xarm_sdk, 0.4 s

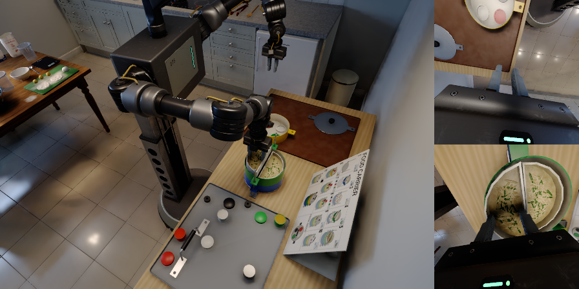R 482 -68 143, 0 0 -100, 100 -10 0, 52. L 404 395 291, 0 1 -100, -99 15 0, 22. Base. Camera 669 -748 1013, -33 58 -75, 91 42 -7
right.set_servo_cartesian([481.7, -68.1, 143.2, -179.8, 0.1, 84.5])
right.set_gripper_position(401)
left.set_servo_cartesian([404.0, 394.7, 291.5, 179.9, 0.3, -98.9])
left.set_gripper_position(168)
base.move(0.0, 0.0, 0.0)

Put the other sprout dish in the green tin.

right.set_servo_cartesian([481.4, -68.6, 110.8, -180.0, 0.0, 84.5])
right.set_gripper_position(423)
left.set_servo_cartesian([403.6, 394.7, 291.5, 179.9, 0.3, -98.9])
